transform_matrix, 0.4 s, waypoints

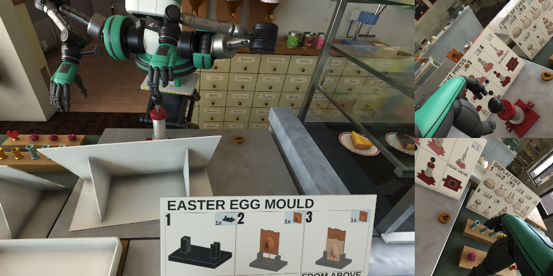R 457 -220 174, 0 0 -100, 100 0 0, 96, tips 15 -12 123, 21 106 124, 4 106 125, -13 107 122, -28 104 102. L 464 120 274, -1 0 -100, -100 4 1, 52, tips 15 -14 124, 24 -81 125, 7 -80 125, -10 -41 61, -22 -40 54. Base. Camera 1132 378 607, -79 -11 -60, -17 98 5
right matrix: 0.000 1.000 0.001 0.457 1.000 0.000 0.002 -0.220 0.002 0.001 -1.000 0.174; gripper: 0.096; thumb: 0.015 -0.012 0.123; index: 0.021 0.106 0.124; middle: 0.004 0.106 0.125; ring: -0.013 0.107 0.122; little: -0.028 0.104 0.102
left matrix: -0.037 -0.999 -0.007 0.464 -0.999 0.037 -0.001 0.120 0.002 0.007 -1.000 0.274; gripper: 0.052; thumb: 0.015 -0.014 0.124; index: 0.024 -0.081 0.125; middle: 0.007 -0.080 0.125; ring: -0.010 -0.041 0.061; little: -0.022 -0.040 0.054
base: 0.000 0.000 0.000

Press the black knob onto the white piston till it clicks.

right matrix: 0.000 1.000 0.001 0.457 1.000 0.000 0.001 -0.220 0.001 0.001 -1.000 0.173
left matrix: -0.028 -1.000 -0.012 0.440 -1.000 0.028 0.002 0.187 -0.002 0.012 -1.000 0.289; gripper: 0.053; thumb: 0.015 -0.013 0.124; index: 0.024 -0.080 0.125; middle: 0.007 -0.081 0.125; ring: -0.010 -0.041 0.063; little: -0.022 -0.040 0.058
